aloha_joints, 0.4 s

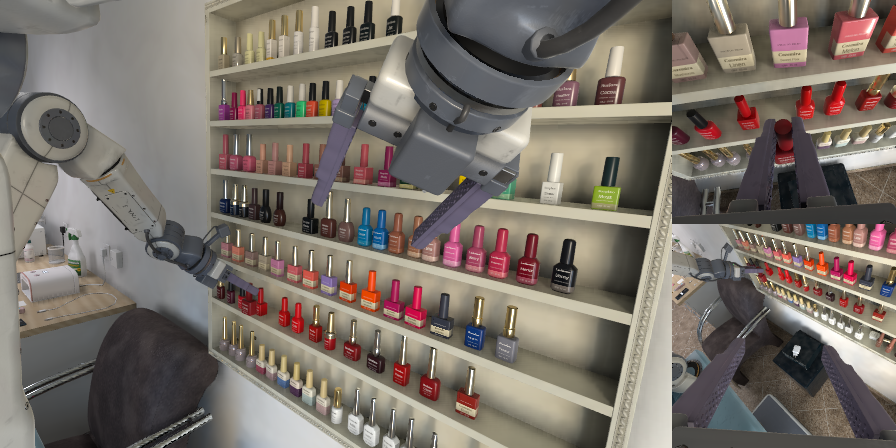R joints 59 -9 96 52 112 104, 529 -255 1464, 45 66 -60, 60 -72 -35, 80. L joints 19 19 122 118 22 46, 807 282 1180, 80 -8 -60, -8 -100 2, 15. Torso joints 825. Camera 277 -428 1507, 75 64 -18, 65 -76 5
[0.334, 0.323, 2.121, 2.060, 0.388, 0.803, 0.19, 1.026, -0.164, 1.671, 0.901, 1.952, 1.813, 1.00, 0.825]

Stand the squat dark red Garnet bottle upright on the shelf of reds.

[0.345, 0.393, 2.145, 2.266, 0.444, 0.570, 0.00, 1.026, -0.164, 1.671, 0.901, 1.952, 1.812, 1.00, 0.825]
